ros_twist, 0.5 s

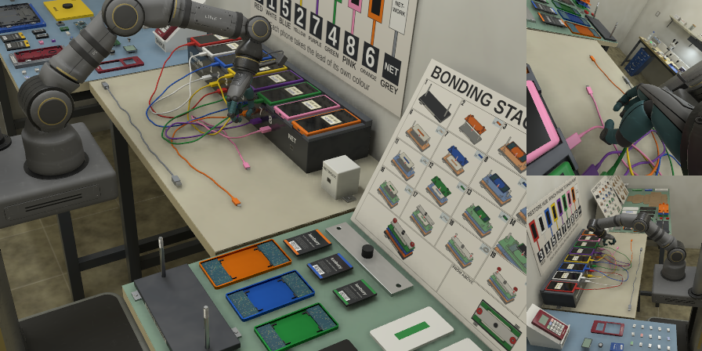R 484 -148 73, 11 -16 -98, -92 -40 -3, 10, tips 14 23 90, 14 56 91, 6 36 62. Base. Camera -144 -1395 802, 41 74 -54, 88 -47 2

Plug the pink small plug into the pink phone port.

twist: {linear: {x: -0.054, y: -0.112, z: -0.074}, angular: {x: -0.04, y: -0.04, z: -0.80}}
gripper: {position: 0.011}
thumb: {thumb_x: 0.000, thumb_y: 0.000, thumb_z: 0.000}
index: {index_x: 0.000, index_y: 0.000, index_z: 0.000}
middle: {middle_x: 0.000, middle_y: 0.000, middle_z: 0.000}
cmd_vel: {linear: {x: 0.000, y: 0.000}, angular: {z: 0.000}}
